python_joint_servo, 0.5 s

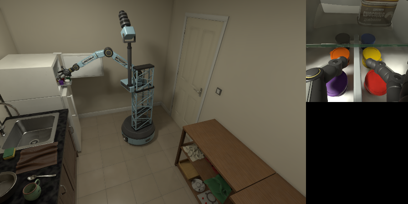R joints -67 47 3 72 4 0 83, 442 988 405, 29 82 -50, 94 -34 0, 42, tips 0 -34 176, 30 117 164, 0 31 178, -30 119 162. Torso joints 583. Base. Camera -1734 1167 1261, 65 -55 -53, -61 -79 7
arm.servo_j([-1.162, 0.823, 0.057, 1.262, 0.075, 0.006, 1.450])
arm.gripper.move(0.042)
arm.move_thumb(0.000, -0.034, 0.176)
arm.move_index(0.030, 0.117, 0.164)
arm.move_middle(0.000, 0.031, 0.178)
arm.move_ring(-0.030, 0.119, 0.162)
torso.move(0.583)
base.move(0.000, 0.000, 0.000)

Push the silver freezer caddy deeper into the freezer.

arm.servo_j([-1.071, 0.646, 0.152, 1.560, 0.054, -0.058, 1.412])
arm.gripper.move(0.071)
arm.move_thumb(0.000, -0.048, 0.176)
arm.move_index(0.030, 0.124, 0.157)
arm.move_middle(0.000, 0.045, 0.178)
arm.move_ring(-0.030, 0.125, 0.157)
